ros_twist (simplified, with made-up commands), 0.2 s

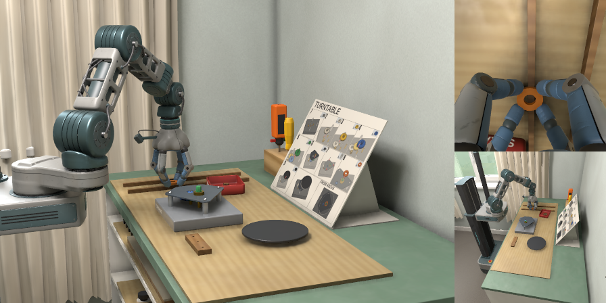R 454 159 39, 0 0 -100, 71 70 0, 33, tips 0 -26 157, 26 0 157, 0 26 157, -27 0 157. Base. Camera -41 -1891 578, 30 93 -21, 95 -32 -2

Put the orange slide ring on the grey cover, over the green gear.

twist: {linear: {x: -0.002, y: -0.083, z: 0.098}, angular: {x: 0.00, y: 0.00, z: 0.00}}
gripper: {position: 0.019}
thumb: {thumb_x: 0.000, thumb_y: 0.000, thumb_z: 0.000}
index: {index_x: 0.000, index_y: 0.000, index_z: 0.000}
middle: {middle_x: 0.000, middle_y: 0.000, middle_z: 0.000}
ring: {ring_x: 0.000, ring_y: 0.000, ring_z: 0.000}
cmd_vel: {linear: {x: 0.000, y: 0.000}, angular: {z: 0.00}}
